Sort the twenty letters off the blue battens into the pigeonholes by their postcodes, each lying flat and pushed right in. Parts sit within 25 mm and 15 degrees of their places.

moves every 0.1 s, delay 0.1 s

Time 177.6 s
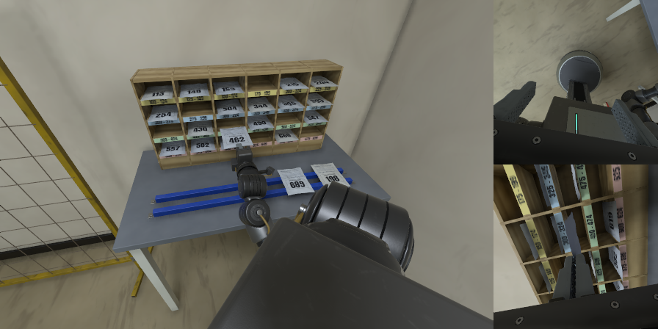C539 R490613414478500598500600500003e529654301 L431536239500600500554500584110e421474174 E443539

R491502539e500492536
R490504546e499490541
R490506548e495488539 L500500500
R490508547
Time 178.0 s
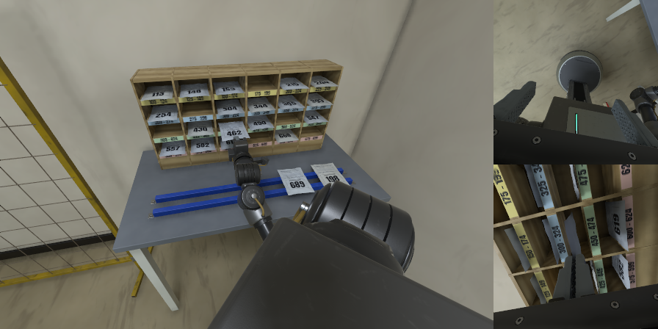C539 R486614430478500598500600500003e528651314 L431536239500600500554500584110e421474173 E443539

R490509544
R491511539
R492511534
R495508525
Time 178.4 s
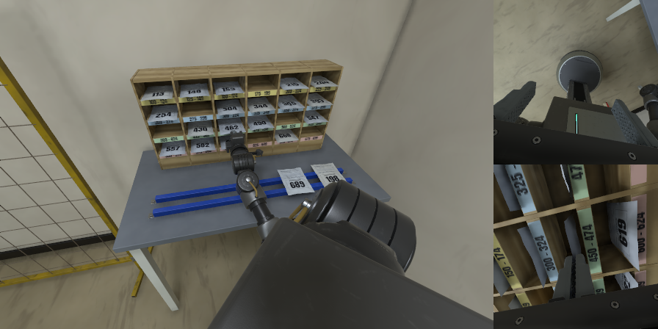C539 R482618448478500598500600500003e524646327 L431536239500600500554500584110e421474173 E443539

R497504516500499500514
hold
R499500502
hold
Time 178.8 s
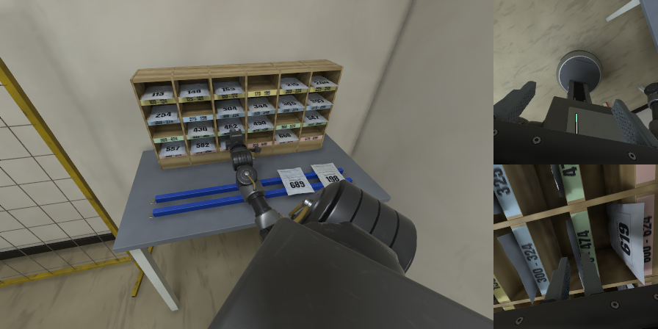C539 R481620454478500597500600500017e523643333 L431536239500600500554500584110e421474173 E443539

hold
hold
R502500491
R506500480
R514501468
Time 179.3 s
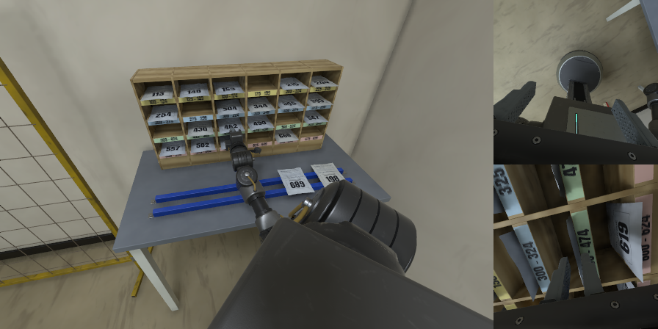C539 R482620451477500597500600500017e523644332 L431536239500600500554500584110e421474173 E443539

R524502460
R535505460e535514465
R542506465e542510467
R546507467e546507467
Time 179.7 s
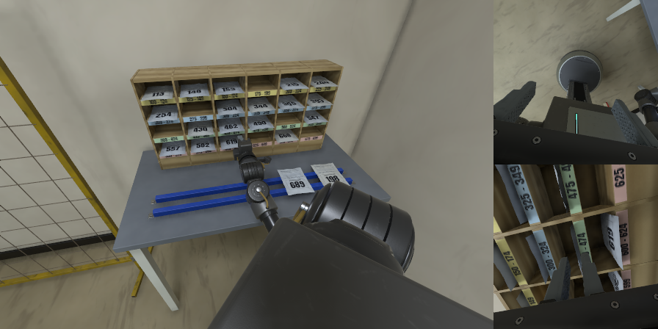C539 R493621437478500597500600500017e532650319 L431536239500600500554500584110e421474174 E443539

R547508467500500500500e547503465
R547507468e547499464
R547507467e547495462
R546507468
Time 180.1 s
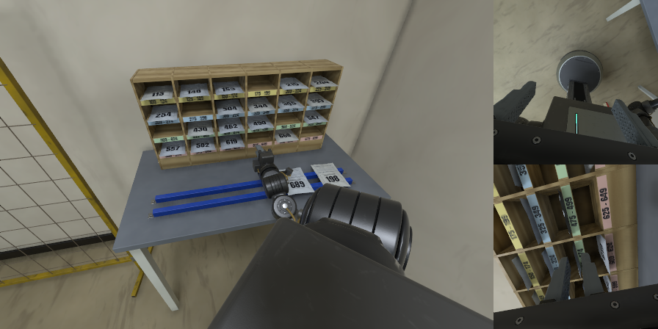C539 R512624423478500597500600500017e552651305 L431536239500600500554500584110e421474173 E443539

R547507468
R547507468
R546507468
R547507467
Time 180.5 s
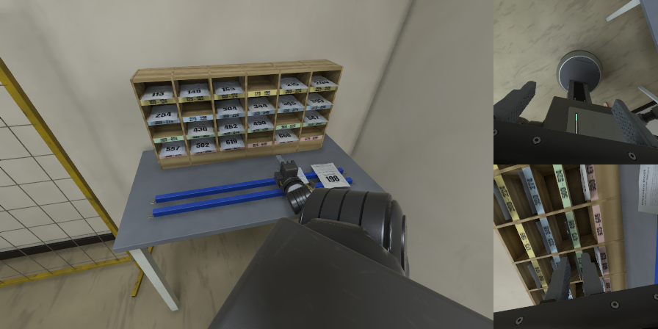C539 R531627410478500597500600500017e570647289 L431536239500600500554500584110e421474173 E443539

R546506468
R545507468
R543507470
R534505476
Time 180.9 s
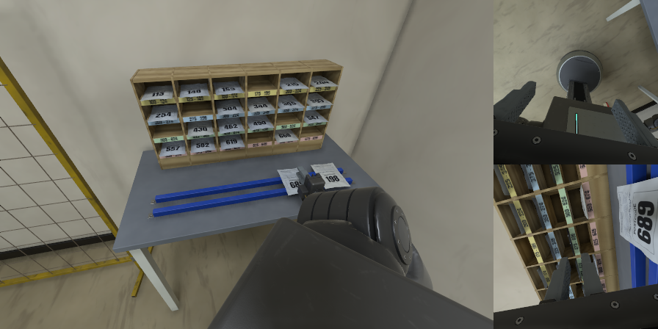C539 R550630396478500597500600500017e584637271 L431536239500600500554500584110e421474173 E443539

R523503484
R512502492
hold
hold
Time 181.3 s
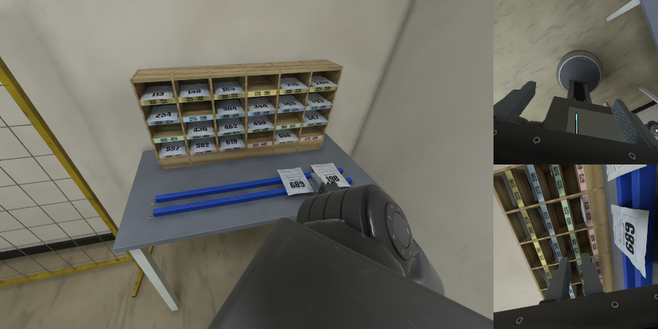C539 R559631391478500597500600500017e589631262 L431536239500600500554500584110e421474173 E443539

hold
hold
R498508500
R497517500500501500500
R496530501500502500500
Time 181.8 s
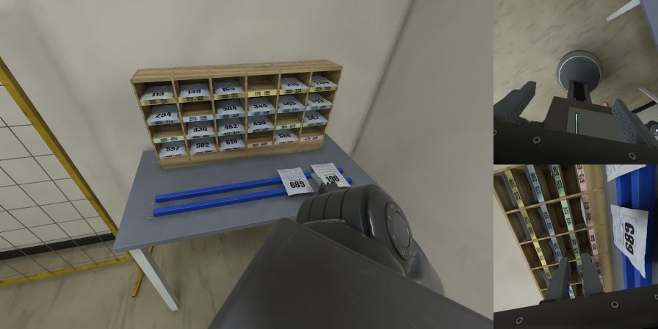C539 R558632391478500597500600500017e588631262 L431536239500600500554500584110e421474173 E443539

R494540501500503500500
R493547500
R493546501500502500500
R494535506500502500500
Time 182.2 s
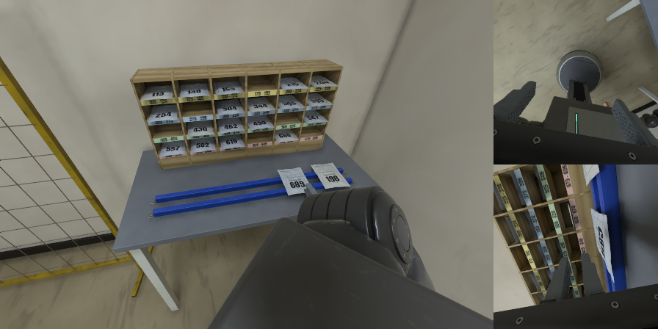C539 R556647391481500598500600500017e580637261 L431536239500600500554500584110e421474173 E443539

R495521512
R496510513
R498503510
R499500505
